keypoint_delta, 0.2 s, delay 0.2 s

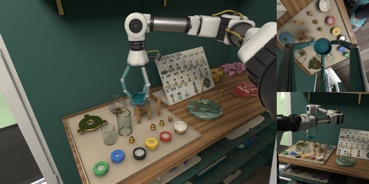R -15 364 652, -1 100 0, -51 -1 -86, 65, tips 0 -38 199, 33 19 199, -35 20 200. Base. Camera 575, -3 47 88, 100 6 0

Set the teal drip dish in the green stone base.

R605496548495499487509500513t500511498i485493497m514490497 B500500500
